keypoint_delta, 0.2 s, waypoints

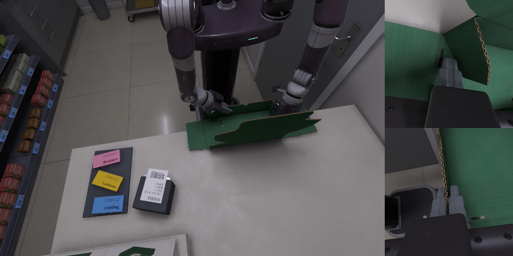R 97 696 484, 71 70 8, 12 -1 -99, 7. L 291 718 401, -27 88 -39, -93 -34 -12, 0. Base. Camera 1605, -8 87 50, 100 9 0

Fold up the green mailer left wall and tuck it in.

R500503499502499495501500509 L500500500495498499503501500 B500500500
